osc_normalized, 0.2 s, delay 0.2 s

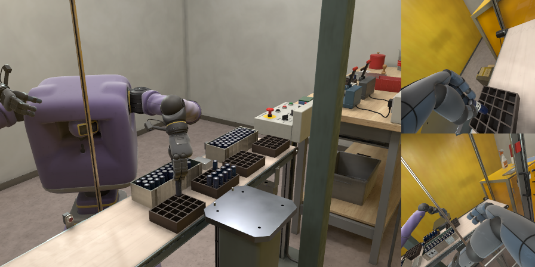R 424 -81 1191, -8 91 -42, 100 6 -7, 83, tips 17 -11 104, 26 92 107, 7 92 107. L 705 372 1041, 0 -1 -100, -98 -20 0, 10, tips 16 -24 106, 26 -50 107, 7 -50 107. Camera 1666 330 1529, -93 11 -35, 12 99 -2

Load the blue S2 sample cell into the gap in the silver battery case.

[-0.003, 0.000, 0.001, 0.000, 0.000, 0.000, -1.00, 0.000, 0.000, 0.000, 0.000, 0.000, 0.000, 0.000, 0.000, 0.000, -0.272, -0.054, 0.001, 0.001, -0.003, -0.015, 1.00, 0.006, -0.019, -0.006, 0.000, 0.010, -0.010, 0.000, 0.000, 0.000]
